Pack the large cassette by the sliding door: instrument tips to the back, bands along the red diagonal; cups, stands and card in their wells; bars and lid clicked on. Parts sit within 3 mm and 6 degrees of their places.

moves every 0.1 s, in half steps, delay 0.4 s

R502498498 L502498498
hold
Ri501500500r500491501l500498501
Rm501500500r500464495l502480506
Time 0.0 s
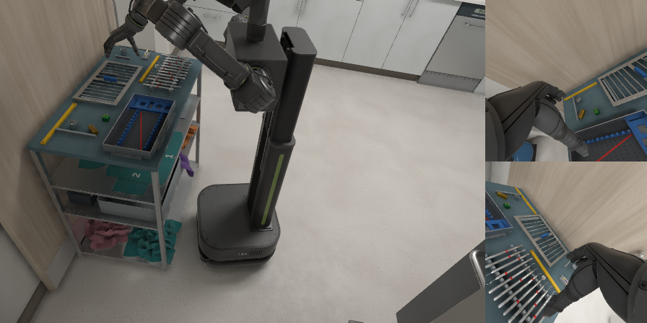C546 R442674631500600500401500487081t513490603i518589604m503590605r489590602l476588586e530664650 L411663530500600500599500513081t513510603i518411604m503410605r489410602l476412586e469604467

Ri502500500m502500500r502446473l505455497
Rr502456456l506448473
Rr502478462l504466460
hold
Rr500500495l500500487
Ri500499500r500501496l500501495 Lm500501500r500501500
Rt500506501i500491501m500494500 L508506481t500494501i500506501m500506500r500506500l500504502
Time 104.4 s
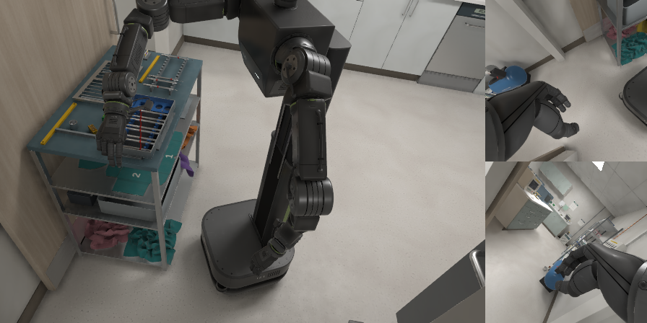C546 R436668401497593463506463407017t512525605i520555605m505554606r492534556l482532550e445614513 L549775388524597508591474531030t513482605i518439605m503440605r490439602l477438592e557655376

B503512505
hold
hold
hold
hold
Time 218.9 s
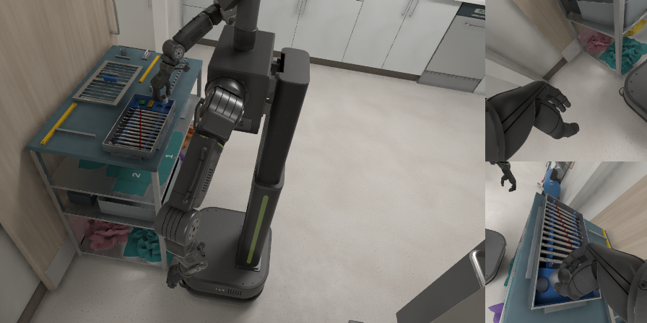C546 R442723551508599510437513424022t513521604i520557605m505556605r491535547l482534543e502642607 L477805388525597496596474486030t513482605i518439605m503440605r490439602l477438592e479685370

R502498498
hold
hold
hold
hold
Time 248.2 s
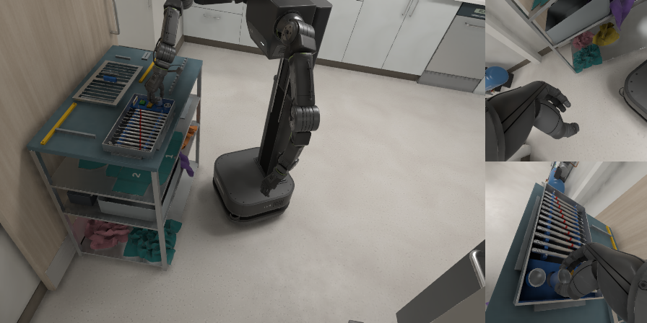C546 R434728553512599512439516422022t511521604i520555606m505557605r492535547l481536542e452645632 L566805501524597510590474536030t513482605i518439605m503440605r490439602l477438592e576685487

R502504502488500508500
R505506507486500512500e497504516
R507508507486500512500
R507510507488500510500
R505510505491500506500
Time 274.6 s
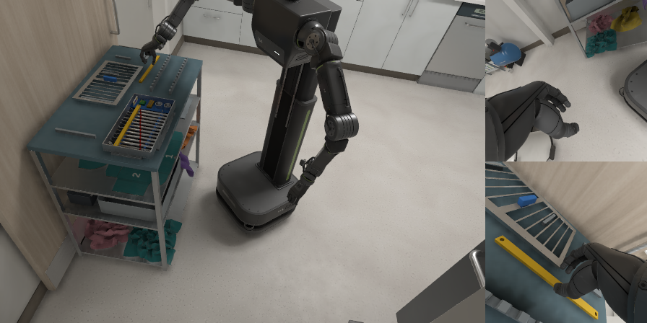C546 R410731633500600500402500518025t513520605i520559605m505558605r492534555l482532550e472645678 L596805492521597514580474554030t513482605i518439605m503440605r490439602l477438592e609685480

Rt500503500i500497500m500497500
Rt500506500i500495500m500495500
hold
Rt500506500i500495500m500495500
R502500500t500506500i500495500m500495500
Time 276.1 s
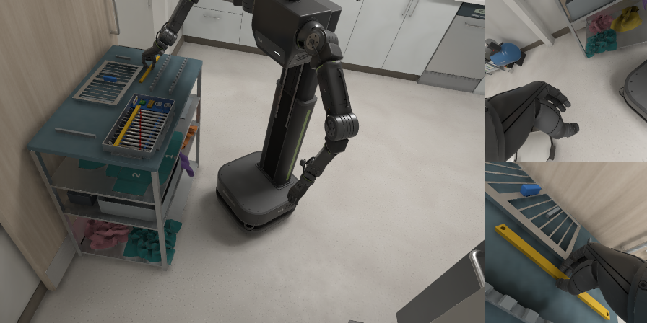C546 R410739633500600500402500518010t513528605i520550605m505550605r492534554l482533549e470646674 L596805492521597514580474554030t513482605i518439605m503440605r490439602l477438592e609685480

R518430426
R525460389500498498500r500500498l500501498
R529484359e435498423
R531494349
R533496347500498500500r500501498l500501499
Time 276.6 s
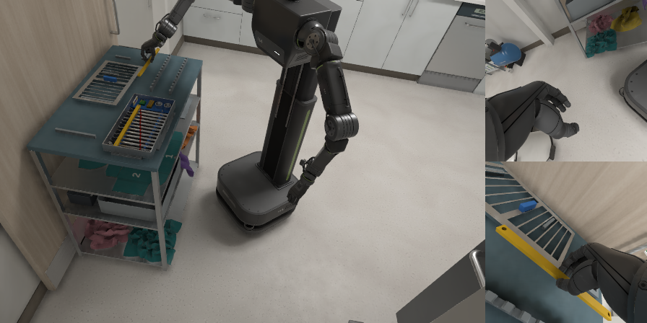C546 R410726630499600500402499518009t513528604i520550605m505550605r492534551l482533546e473643678 L596805492521597514580474554030t513482605i518439605m503440605r490439602l477438592e609685480

R535498348
R535498348e444510377
R535498348e451508371
R533498346498498500500e459504360
R533500346i499493498m500494498r500501499l500501499e469492354
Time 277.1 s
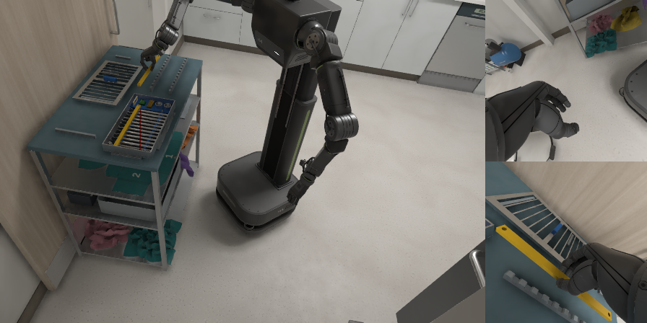C546 R416723601500600500401500517009t513528604i520550605m505550605r492534548l482534544e462643664 L596805492521597514580474554030t513482605i518439605m503440605r490439602l477438592e609685480

R533498347e480484339
R535498350500498500500e492476336
R533496349e507482336
R533496349500498502500e521492347
R533496349e535494348
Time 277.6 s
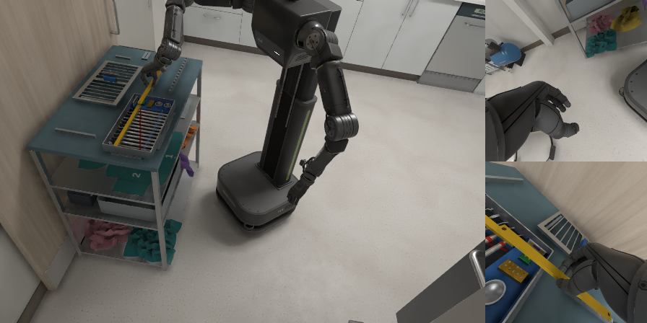C546 R423723570501600500401501516009t513528604i520550605m505550605r492535547l482535543e452645637 L596805492521597514580474554030t513482605i518439605m503440605r490439602l477438592e609685480

R533496349498498502500e546508352
R533498349e559520361
R533500356
R529514381
R521528412498498500500
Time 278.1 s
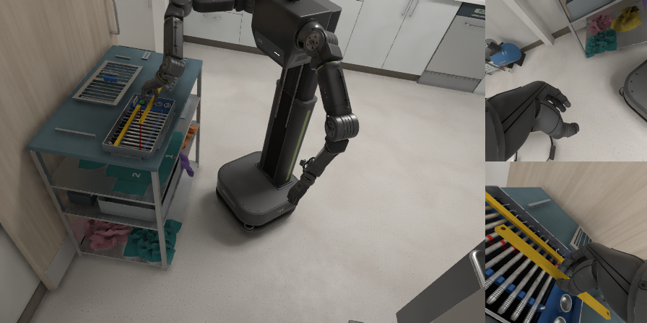C546 R429723538500600500401500515009t513528604i520550606m505550605r492536547l482535543e454642604 L596805492521597514580474554030t513482605i518439605m503440605r490439602l477438592e609685480

R511534451
R504530480
hold
hold
R499502504500500502500
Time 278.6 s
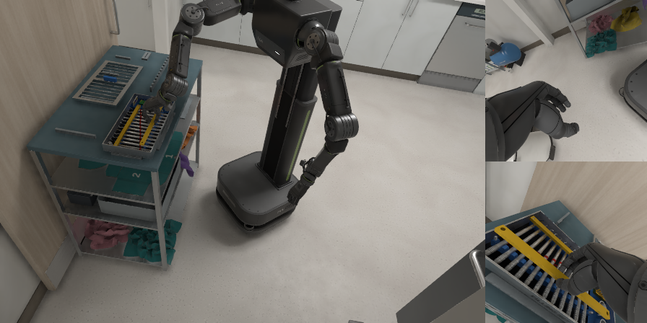C546 R435725512500600500401500515009t513528604i520550606m505551605r492536547l482535543e467648579 L596805492521597514580474554030t513482605i518439605m503440605r490439602l477438592e608685480

hold
hold
hold
hold
hold
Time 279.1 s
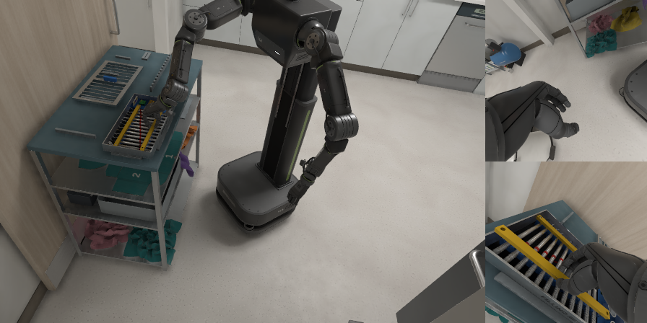C546 R435729510500600500401500514009t513528604i520550606m505551605r492536547l482535543e470652576 L596805492521597514580474554030t513482605i518439605m503440605r490439602l477438592e608685480

hold
R499498506
hold
hold
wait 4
R501502506500502502500
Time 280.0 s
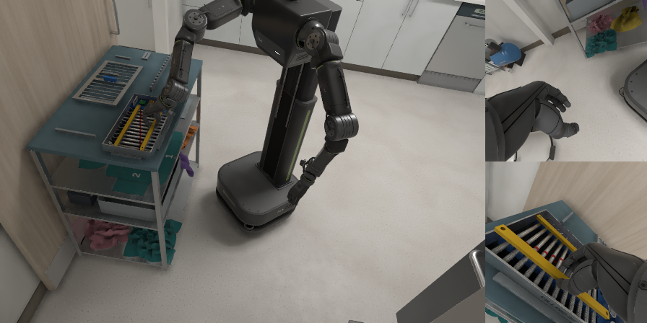C546 R435729511500600500401500514009t513528604i520550606m505551605r492536547l482535543e470652576 L596805492521597514580474554030t513482605i518439605m503440605r490439602l477438592e608685480

R502504511501502504500t502511497i498492497m500493497r499501500
R502508511
R503510507
R501512504
R501512504
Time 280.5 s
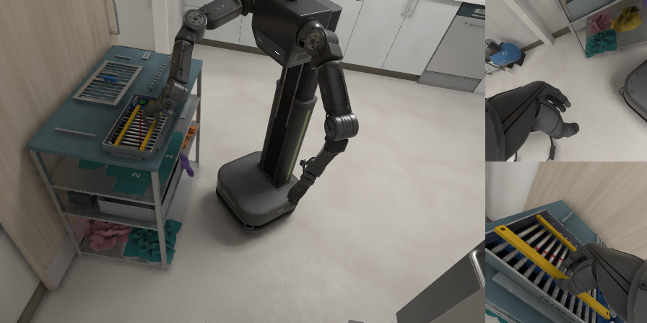C546 R435729511499600500401499515009t513528604i520550606m505551605r492536547l482535543e470652576 L596805492521597514580474554030t513482605i518439605m503440605r490439602l477438592e608685480

R501512504
hold
Rt501513496i499494498m500496498
hold
hold
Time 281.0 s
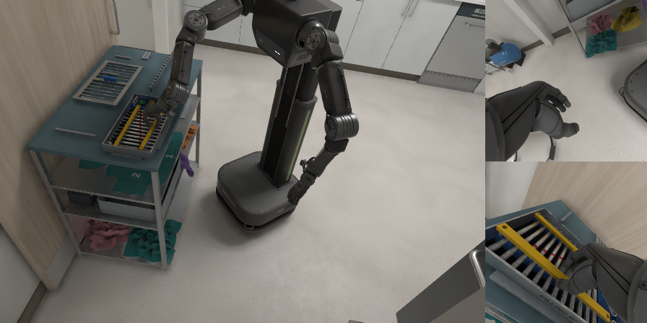C546 R435730512497600500401498515009t513527605i519549605m505549605r491536547l482535543e470653576 L596805492521597514580474554030t513482605i518439605m503440605r490439602l477438592e608685480

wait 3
R502498502
R502488502
R502480502
R501476504
R501478504
hold
R502494502
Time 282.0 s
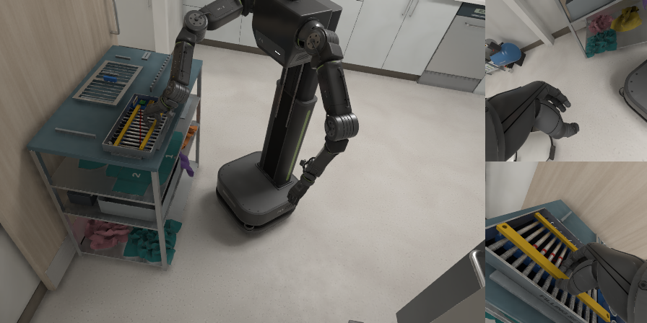C546 R435730512498600500401498515009t514528605i519550605m506550604r491536547l482535543e470653576 L596805492521597514580474554030t513482605i518439605m503440605r490439602l477438592e608685480

hold
hold
hold
hold
Rt500513496
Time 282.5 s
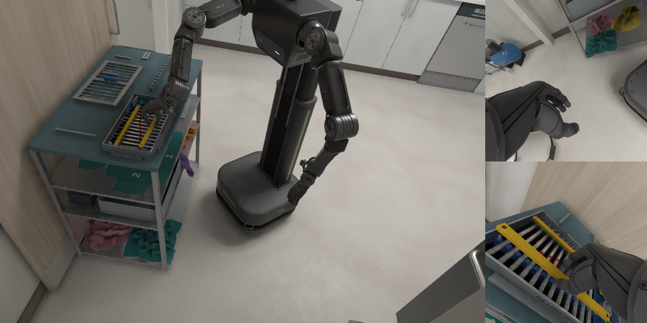C546 R435727512498600500401498515009t514528605i519550605m506550604r491536547l482535543e469651577 L596805492521597514580474554030t513482605i518439605m503440605r490439602l477438592e609685480

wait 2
R500508502500498498500
R500518502499494496500
R499522504
R499518504
R501516504
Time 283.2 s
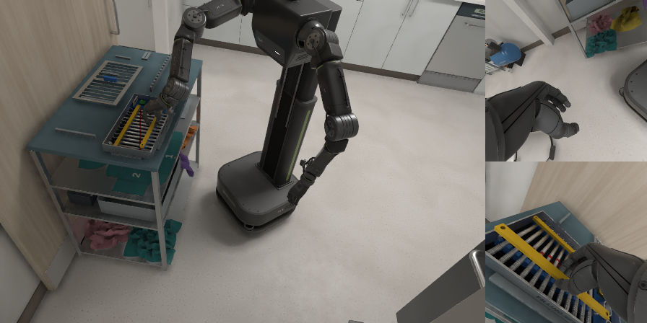C546 R435727512498600500401498515009t513528605i519550605m506550605r491536547l482535543e469651577 L596805492521597514580474554030t513482605i518439605m503440605r490439602l477438592e608685480

R502514502500500498500
hold
hold
hold
hold
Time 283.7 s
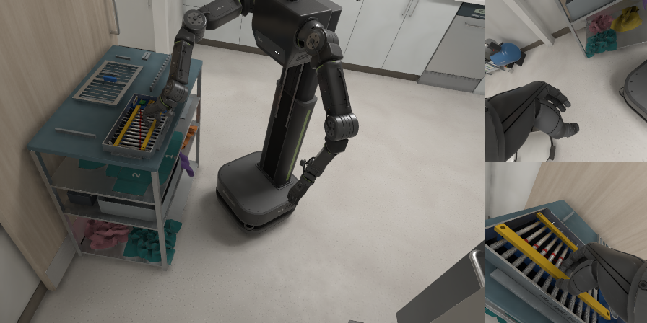C546 R435730512500600500401500512009t513528605i519550605m506550604r491536547l482535543e469653577 L596805492521597514580474554030t513482605i518439605m503440605r490439602l477438592e608685480

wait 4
R501498504
R501488504
R501480504
R502476502
R502478502
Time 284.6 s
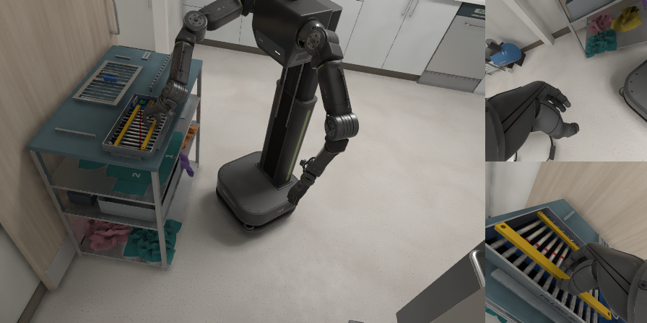C546 R435731512500600500401500513009t513528605i519550605m506550604r491536547l482535543e470654577 L596805492521597514580474554030t513482605i518439605m503440605r490439602l477438592e608685480

hold
hold
hold
hold
R501498504
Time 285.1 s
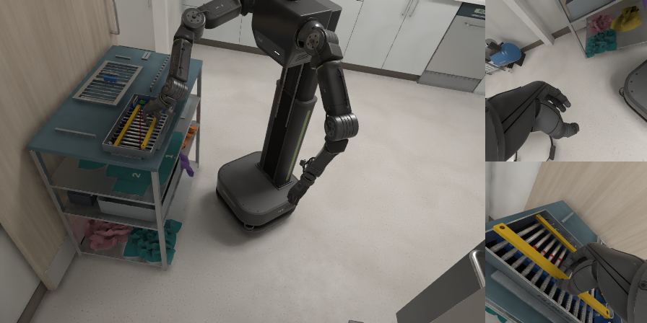C546 R435727512501600500401500512009t512528605i519550605m506550605r491536547l482535543e469652578 L596805492521597514580474554030t513482605i518439605m503440605r490439602l477438592e609685480

hold
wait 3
R502508502500504500500
R502518502500508498500
R502522502
R502520502t502513497i500494498m499495499
